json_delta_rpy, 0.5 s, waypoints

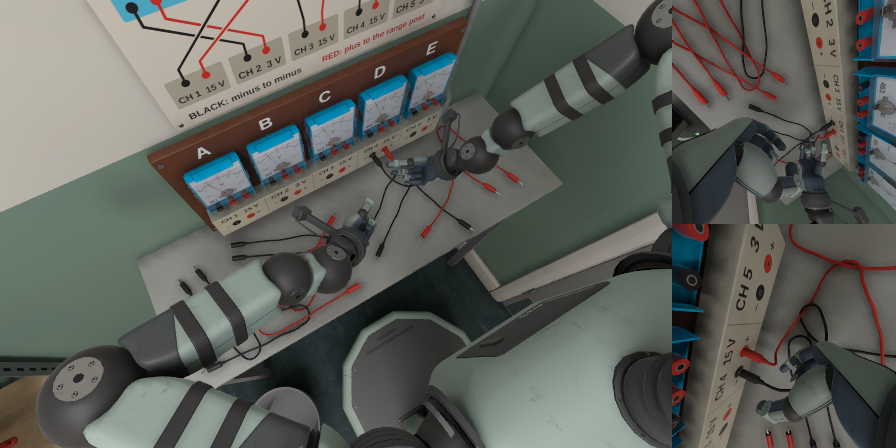R 495 -113 70, 58 76 -30, 1 -37 -93, 30, tips 13 8 104, 13 67 105, 5 36 62, -8 34 55. L 410 12 167, 48 -88 -6, -2 -8 100, 11, tips 14 -23 90, 15 -56 91, 5 -36 63, -9 -34 55. Base. Camera 195 201 762, 33 -18 -93, -49 -87 -1

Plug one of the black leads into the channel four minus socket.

{"right": {"position": {"x": -0.1, "y": 0.0, "z": 0.0}, "grip": 0.12, "thumb": {"thumb_x": 0.5, "thumb_y": 16.3, "thumb_z": -1.8}, "index": {"index_x": 1.1, "index_y": -18.8, "index_z": -2.4}, "middle": {"middle_x": 0.0, "middle_y": 0.0, "middle_z": -1.1}, "ring": {"ring_x": 0.0, "ring_y": 0.0, "ring_z": -1.0}}, "left": {"position": {"x": -0.2, "y": 0.0, "z": 0.1}, "grip": 0.14, "thumb": {"thumb_x": 0.0, "thumb_y": 0.1, "thumb_z": 0.0}, "index": {"index_x": 0.0, "index_y": -0.1, "index_z": 0.1}, "middle": {"middle_x": 0.0, "middle_y": 0.0, "middle_z": 0.1}, "ring": {"ring_x": -0.2, "ring_y": 0.0, "ring_z": 0.2}}, "base": {"forward": 0.2, "left": 0.0, "turn_left": 0.0}}
